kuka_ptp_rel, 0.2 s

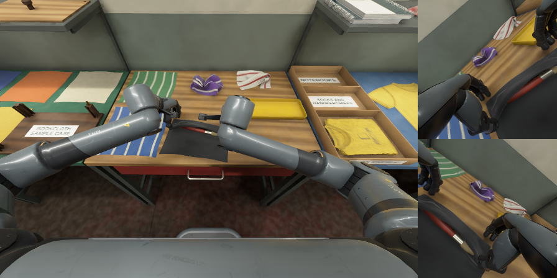R joints 35 40 -55 125 16 -94 80, 513 -60 828, 1 5 -100, 99 -15 0, 42, tips 17 19 123, 26 76 125, 6 78 124, -15 78 121. L joints 35 61 -50 123 35 -67 55, 554 144 821, 0 0 -100, -97 23 -1, 50, tips 17 -15 123, 27 -80 125, 6 -82 124, -16 -81 121. Torso joints 561. Base. Head 0 55. Camera 122 0 1305, 57 0 -82, 0 -100 0

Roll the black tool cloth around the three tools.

R: PTP_REL {A1 0.90, A2 -0.78, A3 -1.12, A4 -0.03, A5 -0.55, A6 -2.32, A7 2.88}
R: GRIP(43.2)
R: SET_thumb({thumb_x 0.0, thumb_y -0.1, thumb_z -0.4})
R: SET_middle({middle_x 0.0, middle_y 1.4, middle_z -0.3})
L: PTP_REL {A1 0.45, A2 -0.10, A3 0.07, A4 -0.33, A5 0.65, A6 0.10, A7 -0.65}
L: GRIP(46.0)
L: SET_thumb({thumb_x 0.0, thumb_y 0.3, thumb_z 0.0})
L: SET_index({index_x -0.2, index_y 0.8, index_z 0.0})
L: SET_middle({middle_x 0.0, middle_y -0.7, middle_z 1.0})
SET_torso({t1 -0.8})
